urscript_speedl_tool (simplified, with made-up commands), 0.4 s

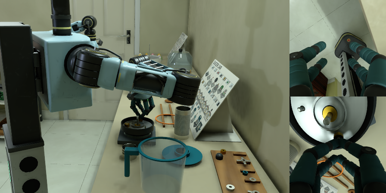R 3 439 1125, 8 99 12, -84 0 54, 0, tips 17 -4 130, 19 7 130, -19 4 131, -19 -6 131. L -270 306 1442, 0 100 0, 85 0 -53, 42, tips 18 29 131, 19 -29 131, -19 -29 131, -19 29 131. Base. Camera 521, 1 31 95, 100 -2 0

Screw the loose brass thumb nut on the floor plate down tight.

right: speedl(in_tool([0.001, 0.013, -0.010, -0.10, 0.01, -0.73]), a=5)
right: rq_move(221)
right: set_thumb([-0.001, -0.064, 0.011])
right: set_index([0.000, 0.068, 0.019])
right: set_middle([0.000, 0.074, 0.022])
right: set_ring([0.000, -0.072, 0.021])
left: speedl(in_tool([-0.001, 0.000, 0.000, 0.00, 0.00, 0.00]), a=5)
left: rq_move(158)
left: set_thumb([0.000, 0.000, 0.000])
left: set_index([0.000, 0.000, 0.000])
left: set_middle([0.000, 0.000, 0.000])
left: set_ring([0.000, 0.000, 0.000])
set_base([0.000, 0.000, 0.000])
